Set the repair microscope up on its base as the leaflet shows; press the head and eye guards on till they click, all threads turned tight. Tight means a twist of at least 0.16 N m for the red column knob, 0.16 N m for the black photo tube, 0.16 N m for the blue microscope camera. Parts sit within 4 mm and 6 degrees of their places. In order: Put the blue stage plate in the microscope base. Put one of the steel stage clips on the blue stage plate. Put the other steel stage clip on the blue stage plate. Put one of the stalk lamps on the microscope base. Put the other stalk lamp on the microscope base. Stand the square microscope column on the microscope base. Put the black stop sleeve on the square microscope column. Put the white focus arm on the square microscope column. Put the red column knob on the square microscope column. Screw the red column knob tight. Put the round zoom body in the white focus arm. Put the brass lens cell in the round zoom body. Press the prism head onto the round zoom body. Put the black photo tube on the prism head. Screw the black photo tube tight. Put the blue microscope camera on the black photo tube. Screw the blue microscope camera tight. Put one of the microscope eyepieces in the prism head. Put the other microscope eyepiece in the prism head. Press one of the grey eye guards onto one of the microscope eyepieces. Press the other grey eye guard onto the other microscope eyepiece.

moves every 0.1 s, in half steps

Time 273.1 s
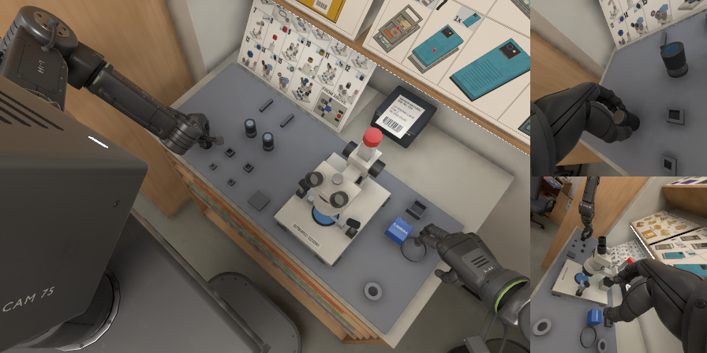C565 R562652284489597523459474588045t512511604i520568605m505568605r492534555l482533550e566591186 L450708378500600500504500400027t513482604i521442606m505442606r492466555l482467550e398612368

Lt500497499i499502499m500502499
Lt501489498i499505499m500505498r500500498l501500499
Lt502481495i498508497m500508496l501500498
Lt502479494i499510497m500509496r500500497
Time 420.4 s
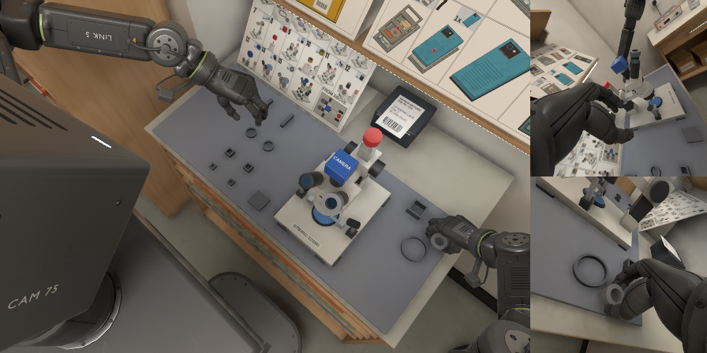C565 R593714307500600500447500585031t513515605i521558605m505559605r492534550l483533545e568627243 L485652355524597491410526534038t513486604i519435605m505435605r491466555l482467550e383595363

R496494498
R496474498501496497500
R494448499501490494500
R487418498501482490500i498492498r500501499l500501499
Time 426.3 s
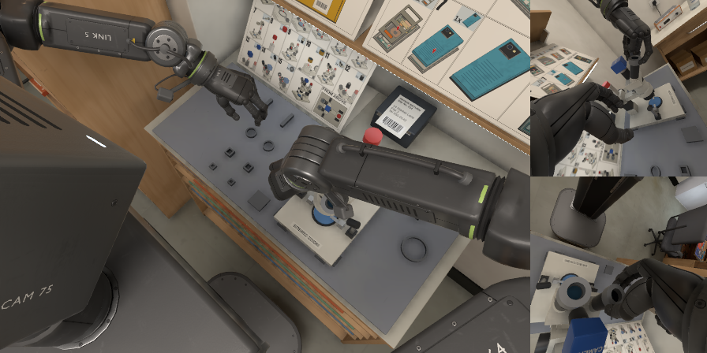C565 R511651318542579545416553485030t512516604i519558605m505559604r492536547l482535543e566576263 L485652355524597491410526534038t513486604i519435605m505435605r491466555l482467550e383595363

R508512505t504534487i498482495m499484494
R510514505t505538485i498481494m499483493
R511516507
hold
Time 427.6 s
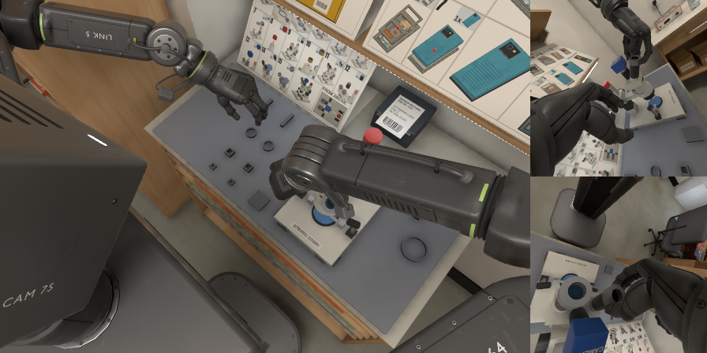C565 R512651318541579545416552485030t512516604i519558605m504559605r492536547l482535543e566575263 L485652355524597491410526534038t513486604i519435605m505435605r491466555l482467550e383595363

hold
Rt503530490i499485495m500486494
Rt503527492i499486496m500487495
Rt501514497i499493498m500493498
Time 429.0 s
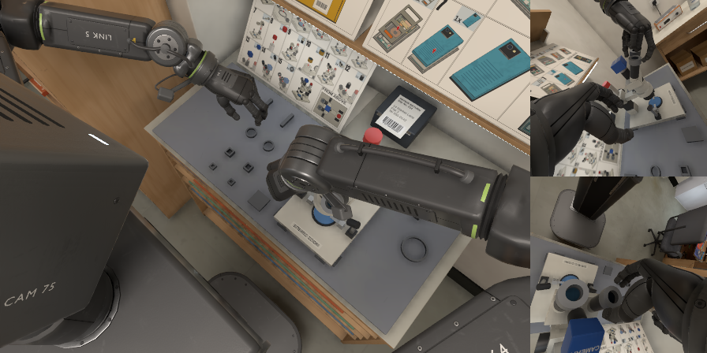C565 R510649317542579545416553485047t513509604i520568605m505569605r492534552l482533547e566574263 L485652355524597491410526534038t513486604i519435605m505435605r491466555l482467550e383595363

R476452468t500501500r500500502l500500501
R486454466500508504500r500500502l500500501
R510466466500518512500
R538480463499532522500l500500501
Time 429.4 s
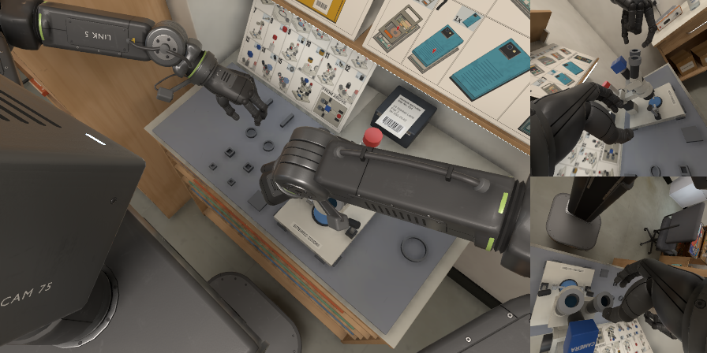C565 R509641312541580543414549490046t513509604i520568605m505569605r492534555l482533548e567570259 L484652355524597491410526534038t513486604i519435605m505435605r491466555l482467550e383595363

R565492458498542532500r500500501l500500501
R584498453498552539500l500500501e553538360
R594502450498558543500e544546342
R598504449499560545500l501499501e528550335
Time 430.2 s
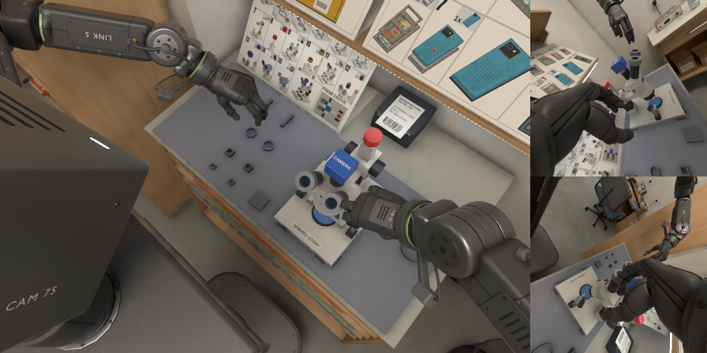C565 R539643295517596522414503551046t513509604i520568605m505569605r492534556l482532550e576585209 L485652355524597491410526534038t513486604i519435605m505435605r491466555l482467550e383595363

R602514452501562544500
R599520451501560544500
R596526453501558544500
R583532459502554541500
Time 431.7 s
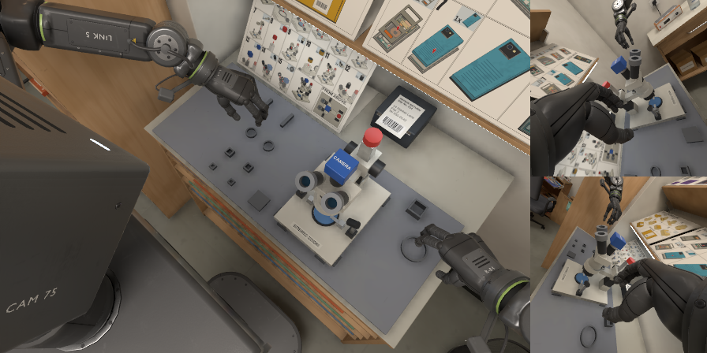C565 R563652284489597523459474587046t513509604i520568605m505569605r492534556l482532550e566595185 L485652355524597491410526534038t513486604i519435605m505435605r491466555l482467550e383595363

hold
hold
hold
hold
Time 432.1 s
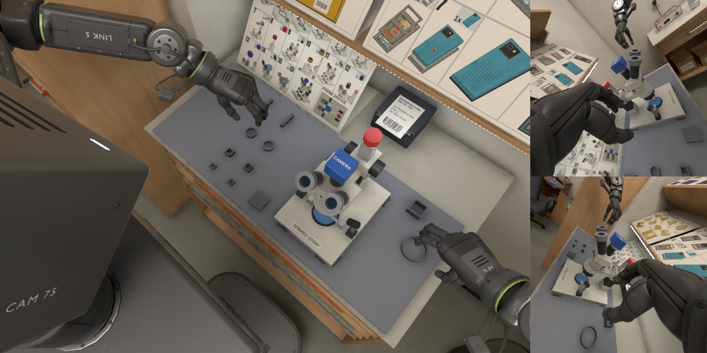C565 R562652284489597523459474587046t513509604i520568605m505569605r492534556l482532550e566595185 L485652355524597491410526534038t513486604i519435605m505435605r491466555l482467550e383595363

hold
hold
hold
hold
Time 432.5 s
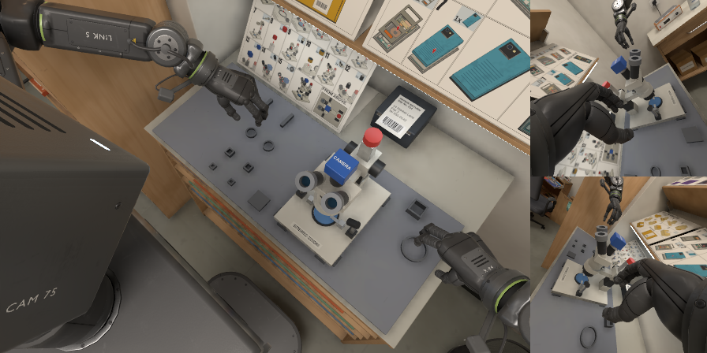C565 R562652284489597523459474587046t513509604i520568605m505569605r492534556l482532550e566595185 L485652355524597491410526534038t513486604i519435605m505435605r491466555l482467550e383595363

hold
hold
hold
hold
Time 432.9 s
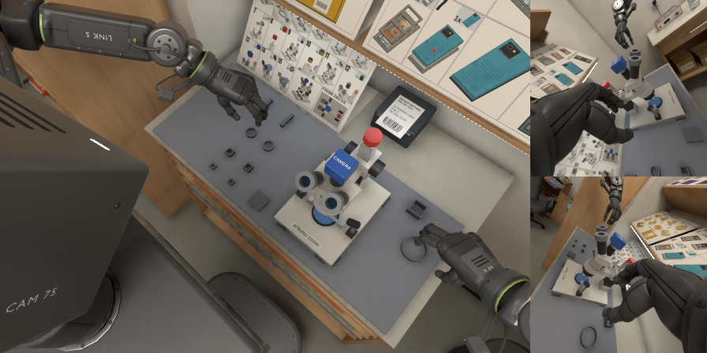C565 R562652284489597523459474587046t513509604i520568605m505569605r492534556l482532550e566595185 L485652355524597491410526534038t513486604i519435605m505435605r491466555l482467550e383595363

done
